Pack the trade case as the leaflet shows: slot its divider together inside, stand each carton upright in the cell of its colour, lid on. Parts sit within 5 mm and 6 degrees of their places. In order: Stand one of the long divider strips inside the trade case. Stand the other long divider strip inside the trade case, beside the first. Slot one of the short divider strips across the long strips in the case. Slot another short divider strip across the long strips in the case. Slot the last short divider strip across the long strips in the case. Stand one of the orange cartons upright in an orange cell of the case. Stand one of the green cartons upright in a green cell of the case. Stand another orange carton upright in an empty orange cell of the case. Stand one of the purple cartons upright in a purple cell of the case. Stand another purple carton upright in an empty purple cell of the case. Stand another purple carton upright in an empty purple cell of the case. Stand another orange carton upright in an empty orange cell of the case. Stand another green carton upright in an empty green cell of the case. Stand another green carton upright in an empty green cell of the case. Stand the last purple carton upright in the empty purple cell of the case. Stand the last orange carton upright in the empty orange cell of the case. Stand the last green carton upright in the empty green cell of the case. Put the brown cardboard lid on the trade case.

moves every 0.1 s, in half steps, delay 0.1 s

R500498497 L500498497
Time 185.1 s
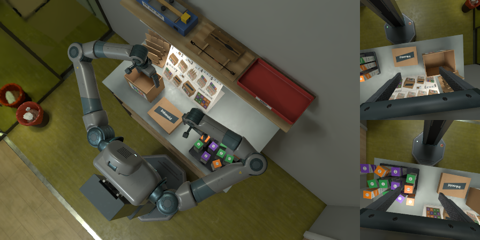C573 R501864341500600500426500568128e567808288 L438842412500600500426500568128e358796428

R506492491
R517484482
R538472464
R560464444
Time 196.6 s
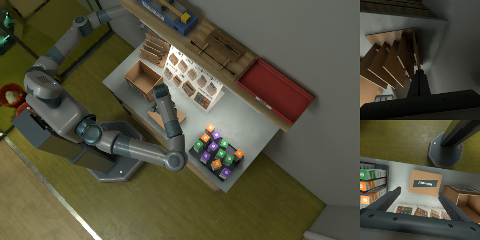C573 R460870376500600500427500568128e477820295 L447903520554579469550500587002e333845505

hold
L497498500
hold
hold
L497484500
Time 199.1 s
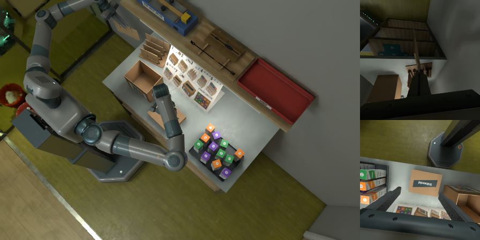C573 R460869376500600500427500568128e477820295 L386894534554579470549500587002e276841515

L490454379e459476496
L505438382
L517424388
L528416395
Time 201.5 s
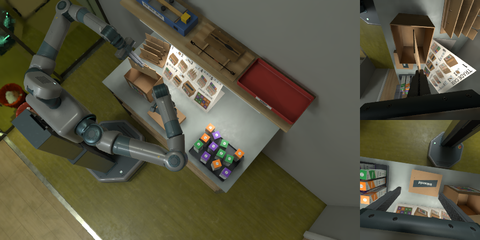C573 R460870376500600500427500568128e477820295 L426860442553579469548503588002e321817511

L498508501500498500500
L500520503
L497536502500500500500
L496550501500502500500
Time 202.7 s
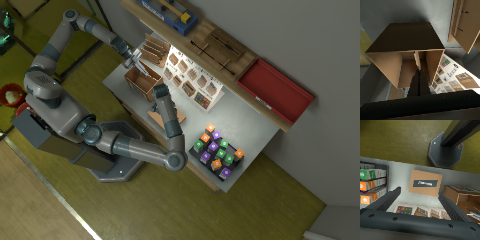C573 R461870376500600500427500568128e477820295 L426894443549579463558503582002e320838511

L497548500
L497534500
L497518500
hold
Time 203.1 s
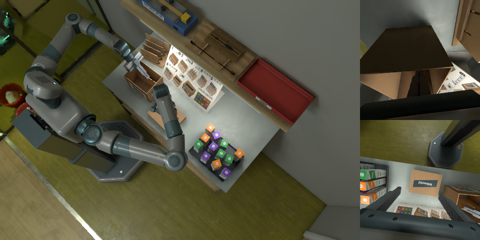C573 R461870376500600500427500568128e477820295 L426903442548579462560503580002e320845510

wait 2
L496498501
L494500502
hold
L496502501
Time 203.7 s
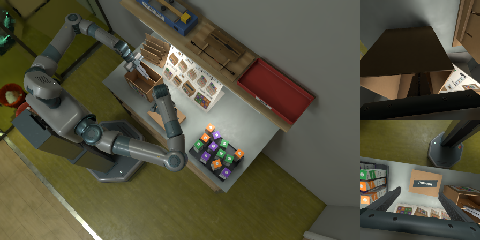C573 R461870376500600500427500568128e477820295 L426904443548579462560503580002e319846510

hold
L496500501502500499514
hold
hold
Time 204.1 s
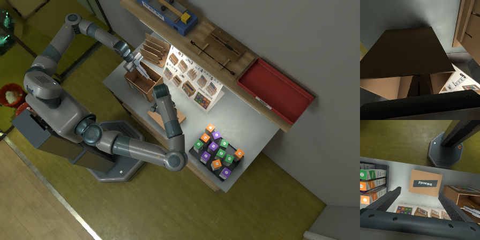C573 R461870376500600500427500568128e477820295 L426904443548579462560503580004e319846510

L497498500500500500500
hold
hold
hold
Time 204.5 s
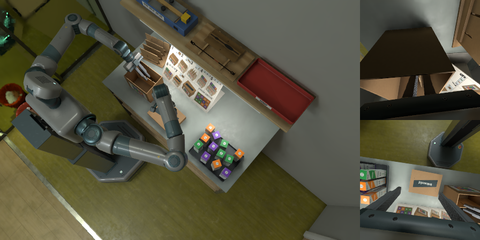C573 R461870376500600500427500568128e477820295 L426904443548579462560502580016e319846510

hold
hold
hold
L497478500
L497458500
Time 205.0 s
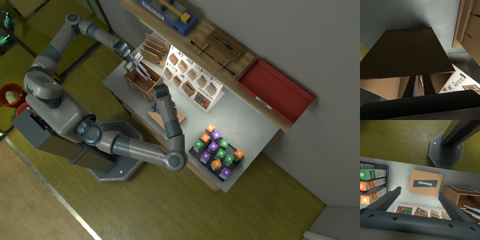C573 R461870376500600500427500568128e477820295 L426904443548579462560502580016e319846510

L497428500
L496410498e505444506
L497398500e505436506
L498398507e505440504
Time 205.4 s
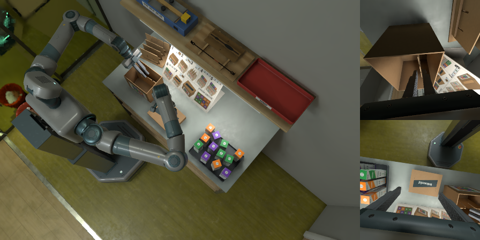C573 R461870376500600500427500568128e477820295 L426891443548579462560502580016e319840511

L502412529500496500500e492452506
L507426555500494500504e483458508
L509454581502492499500
L509482597502492499500
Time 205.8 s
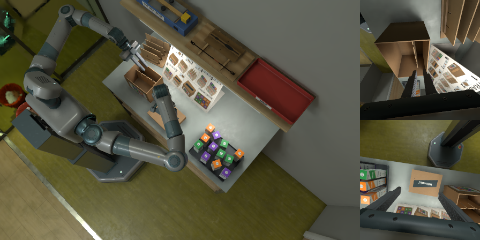C573 R461870376500600500427500568128e477820295 L427876449549579464558502582020e318829512

L510520601502492499500
L508554600502492499500
L512574597500492497500
L516578599500492497500
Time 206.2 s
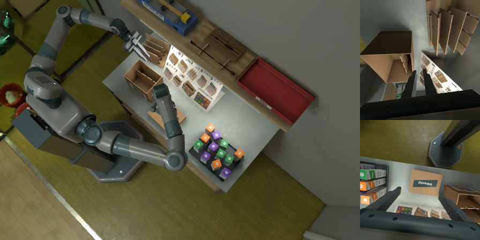C573 R460870376500600500427500568128e477820295 L429881467551579466554501584020e313831514

L521566605502494499500e502538496
L527546613502496499500e515526493
L533524618502496499500e528514491
L536508619502496499500
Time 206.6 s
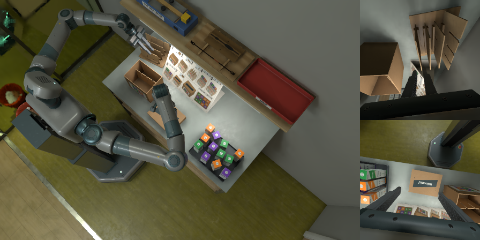C573 R460870376500600500427500568128e477820295 L434892487553579468551501586020e312839513

L537498613
L535494604
L527496580
L517502555
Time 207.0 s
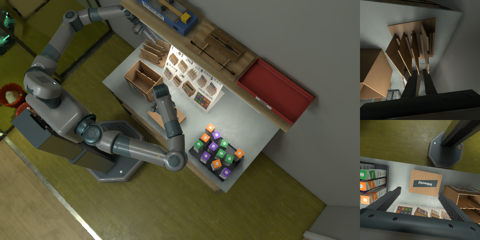C573 R461870376500600500427500568128e477820295 L440893507553578468550501586020e320841511

L508502527
L502500509
hold
hold
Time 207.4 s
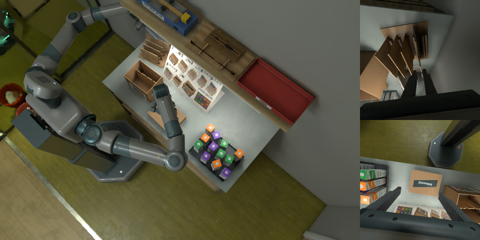C573 R461870376500600500427500568128e477820295 L442893512553579469550500587020e324841509

L497508500502498499500
L497522500
L497536500501498502500
L497540500
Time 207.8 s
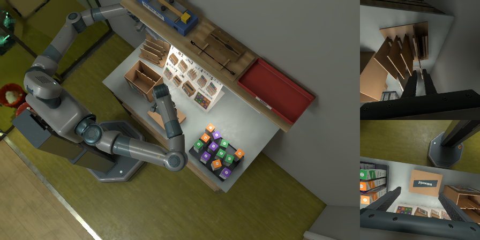C573 R461870376500600500427500568128e477820295 L442896512554579470549500587020e324842509

L497540500e507518492
L497534500e505514494
L497518500
L497506500
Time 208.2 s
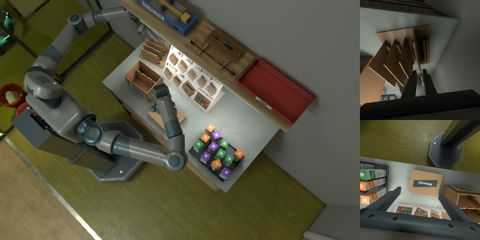C573 R461870376500600500427500568128e477820295 L442903512553579470549500587020e324845508

hold
L496500498502500499480
hold
hold
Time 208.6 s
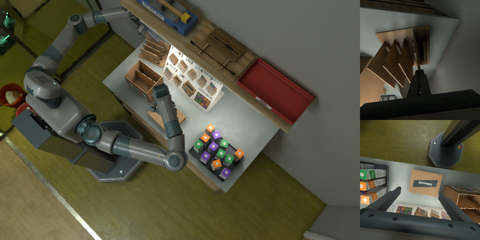C573 R461870376500600500427500568128e477820295 L442904512554579470549499587002e324845508

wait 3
L496486501
L496470501
L497450500
L496440501
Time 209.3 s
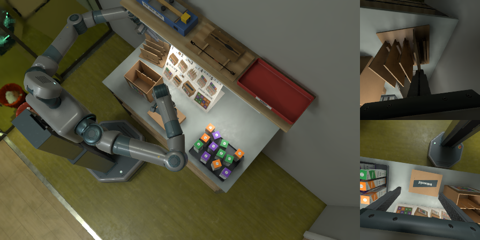C573 R461870376500600500427500568128e477820295 L442902513554579470549499587002e324845509

L480446507
L461462518
L433480531e449490519
L412492543497500500500
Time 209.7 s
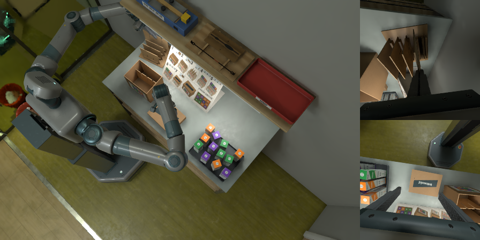C573 R461870376500600500427500568128e477820295 L440893514554579471549499587002e321840510

L397500546
L391502546
L389504543
L389502540e409500510
